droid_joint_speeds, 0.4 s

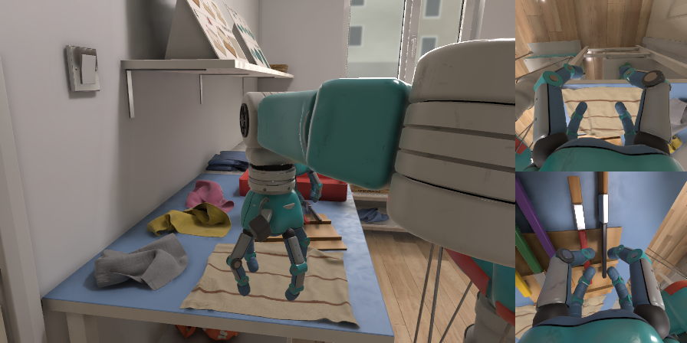R joints 82 73 -75 111 107 -90 -91, 389 -291 63, -28 1 -96, -80 56 24, 29, tips 0 -21 123, 21 0 123, 0 22 123, -22 0 123. L joints 94 62 -76 111 -80 87 110, 443 208 112, -1 1 -100, 74 67 0, 70, tips 0 42 123, 41 0 123, 0 -42 123, -41 0 123. Torso joints 298. Base. Camera 405 646 371, 12 -96 -24, -99 -13 0

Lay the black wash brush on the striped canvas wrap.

[-0.05, 0.01, -0.04, -0.02, 0.04, -0.01, -0.05, 0.77, 0.000, 0.000, 0.000, 0.000, 0.000, 0.000, 0.000, 0.000, 0.000, 0.000, 0.000, 0.000, 0.01, 0.00, 0.01, 0.00, 0.01, 0.01, 0.00, 0.44, 0.000, 0.000, 0.000, 0.000, 0.000, 0.000, 0.000, 0.000, 0.000, 0.000, 0.000, 0.000, -0.004, 0.000, 0.000, 0.000]
